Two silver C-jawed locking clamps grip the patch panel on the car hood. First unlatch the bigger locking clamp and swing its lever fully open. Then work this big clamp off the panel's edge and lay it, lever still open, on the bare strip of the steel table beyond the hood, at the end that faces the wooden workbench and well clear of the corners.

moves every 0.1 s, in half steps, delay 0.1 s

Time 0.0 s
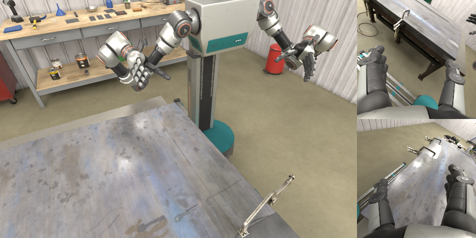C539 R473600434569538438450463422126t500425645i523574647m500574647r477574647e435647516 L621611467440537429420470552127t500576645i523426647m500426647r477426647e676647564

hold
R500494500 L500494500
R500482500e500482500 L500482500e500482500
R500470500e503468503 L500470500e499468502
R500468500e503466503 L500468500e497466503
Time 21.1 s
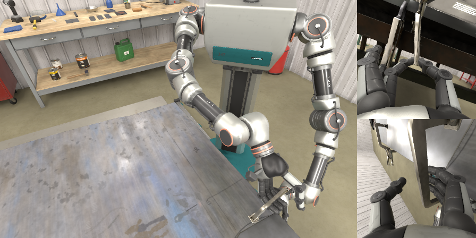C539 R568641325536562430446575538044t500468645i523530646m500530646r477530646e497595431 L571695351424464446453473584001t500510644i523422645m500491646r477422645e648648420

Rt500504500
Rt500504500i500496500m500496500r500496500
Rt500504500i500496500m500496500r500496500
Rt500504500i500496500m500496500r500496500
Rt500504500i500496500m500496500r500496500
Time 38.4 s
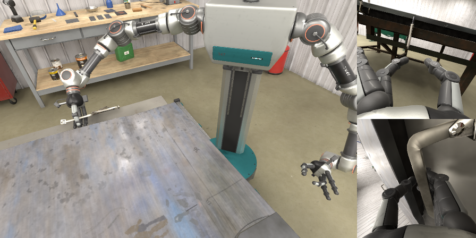C539 R376661435520564426488576563000t500491644i523503646m500506647r477507647e419592531 L638708391421479442444484582034t500526645i523398629m500475646r477399631e690639443

R482536472500520503500
R487532478499516504500
R490526487499510504500
R494518492499508504500
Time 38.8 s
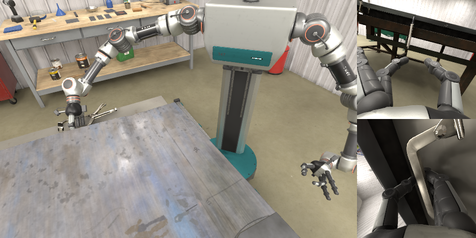C539 R372668429510564424495577564000t500491644i523503646m500506647r477506647e420597527 L638708391421479442444484582034t500526645i523398629m500475646r477399631e690639443

R497510495e498496496
Re498492499
R500500503502500501500
hold
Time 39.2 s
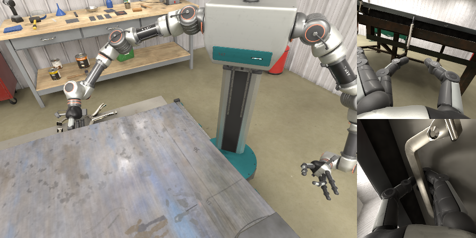C539 R371670428507564423495577564000t500491644i523503646m500506647r477505646e420596527 L638708391421479442444484582034t500526645i523398629m500475646r477399631e690639443

hold
R500498503503500500500t500497500i500505500m500503499r500504500
R499498504507500501500t500489501i500515501m500508500r500513501
R498498509510500501500t500484500i500519500m500515500r500519500
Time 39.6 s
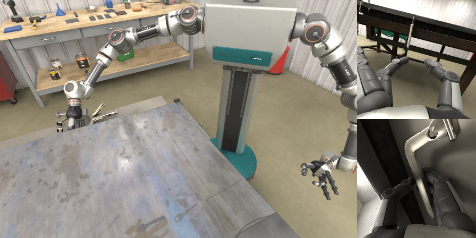C539 R371670429507565424495576564000t500491644i523504646m500506647r477506646e420596527 L638708391421479442444484582034t500526645i523398629m500475646r477399631e690639443

R498498514513500500500t500485500i500518500m500513500
R499500517517500501500t500490500i500517500m500514499r500515500
R496502520520500501500i500515501m500515500r500515501
R496502523518500500500i500513501m500514500r500513501
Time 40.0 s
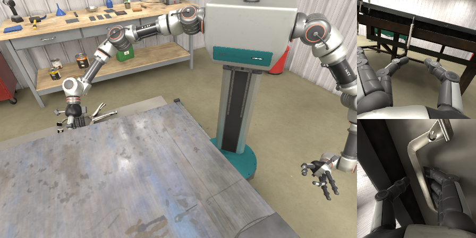C539 R371669431506571430494570571025t500476645i523519645m500518646r477519645e419592527 L638708391421478442444484582034t500526645i523398629m500475646r477399631e690639443

R496502523517500501500i500511501m500511500r500511501
R498502524517498501500
R497504526516498500500m500506501
R495504525513500500500i500504502r500504502
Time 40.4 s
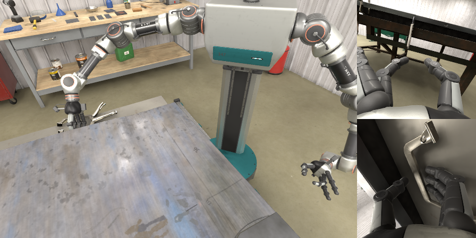C539 R370668436505581441493559580038t500474645i523529646m500529645r477529646e418588528 L638708391421478442444484582034t500526645i523398629m500475646r477399631e690639443

R495504525510500501500m500502502
R496504523507500501500i500501502m500501502r500501502
R498504521506500500500m500499502r500501501
R497502519i500500501m500499501r500500501
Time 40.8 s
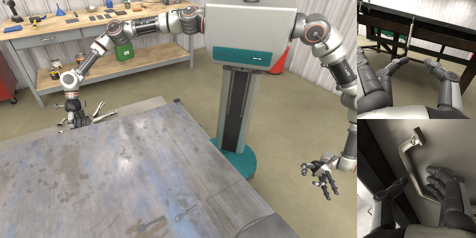C539 R369668441504584446493554584038t500474645i523529647m500530647r477529647e418586529 L638708391421479442444484582034t500526645i523398629m500475646r477399631e690639443

R497498519i500499500m500499500
R497482516500498500500m500498500r500499500
R498464512i500498499m500497499r500497499
R500452513498498499500i500497499m500497499r500496499
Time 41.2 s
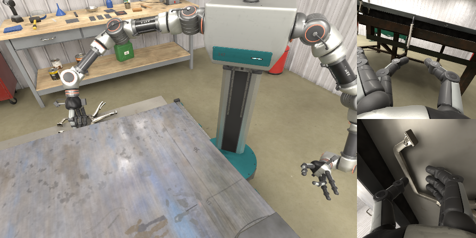C539 R369667445505585447493553584037t500474645i523528648m500528647r477529648e418585532 L638708391421479442444484582034t500526645i523398629m500475646r477399631e690639443

R501444517497494497500
R501436524496492499500
R504428527493488499500m500499500
R505422531491486498500
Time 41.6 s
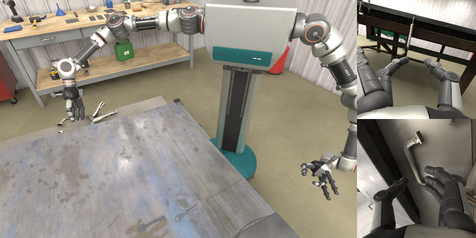C539 R369654448507584446490555583034t500474645i523526647m500526646r477525647e419580538 L638708391421479442444484582034t500526645i523398629m500475646r477399631e690639443

R505418531491486498500
R504418532493486496500
R505424531493486496500
R503454518
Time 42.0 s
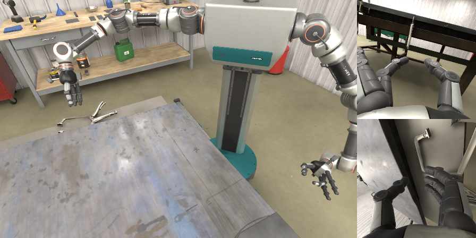C539 R370634456514580441481561577034t500474645i523525647m500525646r477525647e421574549 L638708391421479442444484582034t500526645i523398629m500475646r477399631e690639443

R502484504
R500498500500498500500
hold
hold
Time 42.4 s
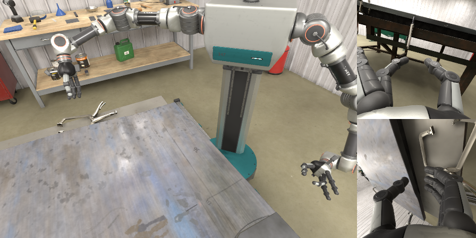C539 R371630458516579441480562576034t500474645i523525647m500525646r477525647e421574549 L638708391421479442444484582034t500526645i523398629m500475646r477399631e690639443

hold
hold
hold
hold
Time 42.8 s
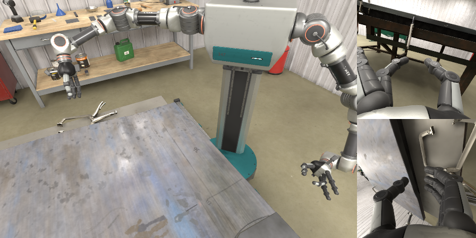C539 R371630458516579441479562576034t500474645i523525647m500525646r477525647e421574549 L638708391421479442444484582034t500526645i523398629m500475646r477399631e690639443

hold
hold
hold
hold
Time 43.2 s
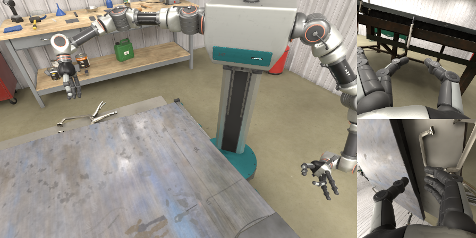C539 R371630458516579441479562576034t500474645i523525647m500525646r477525647e421574549 L638708391421479442444484582034t500526645i523398629m500475646r477399631e690639443

hold
hold
hold
hold
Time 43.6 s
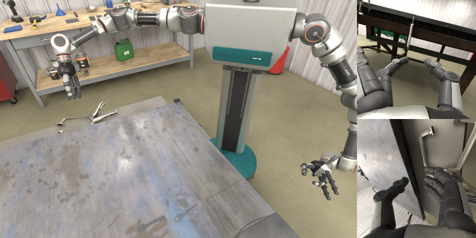C539 R371630458516579441479562576034t500474645i523525647m500525646r477525647e421574549 L638708391421479442444484582034t500526645i523398629m500475646r477399631e690639443

done
